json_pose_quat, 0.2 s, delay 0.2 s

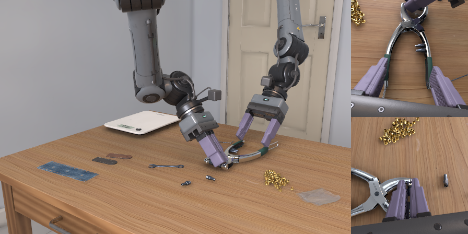R 218 -129 23, 64 -16 -76, -7 -99 15, 10. L 252 28 36, -21 -64 -74, -95 31 0, 72. Base. Camera 525 -923 366, -46 85 -27, 88 47 -1
{"right": {"position": [0.218, -0.129, 0.023], "rotation": [0.081, 0.937, -0.005, 0.340], "gripper": 0.010}, "left": {"position": [0.252, 0.028, 0.036], "rotation": [0.292, 0.549, -0.754, 0.211], "gripper": 0.072}, "base": [0.000, 0.000, 0.000]}

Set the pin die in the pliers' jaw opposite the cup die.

{"right": {"position": [0.220, -0.132, 0.023], "rotation": [-0.017, 0.939, -0.040, 0.340], "gripper": 0.000}, "left": {"position": [0.252, 0.033, 0.028], "rotation": [0.287, 0.550, -0.756, 0.208]}}
